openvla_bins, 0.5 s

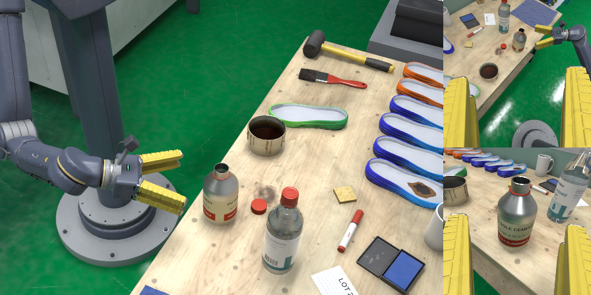R -86 77 1133, 95 11 29, 13 70 -70, 110. L -5 -472 1209, 5 99 -15, -94 0 -34, 110. Camera 983, 2 -71 -70

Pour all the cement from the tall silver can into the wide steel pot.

115 122 119 128 128 128 254 128 128 128 128 128 128 255
